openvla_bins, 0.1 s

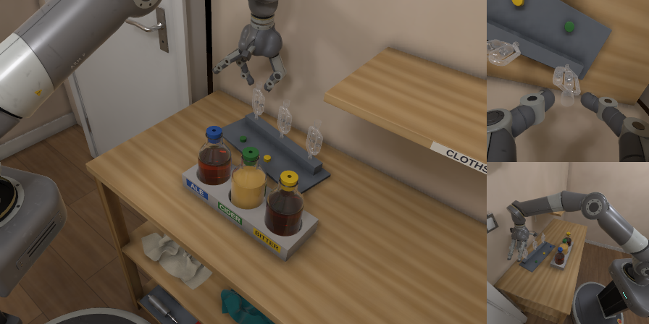R 45 -232 1122, -1 67 75, -87 -37 32, 33, tips 0 -29 176, 30 125 157, 0 27 178, -30 124 158. Base. Camera 754, 3 -74 -67

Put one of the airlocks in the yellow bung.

128 129 128 128 128 128 57 128 128 128 128 128 128 128 128 128 128 128 128 128 128 128
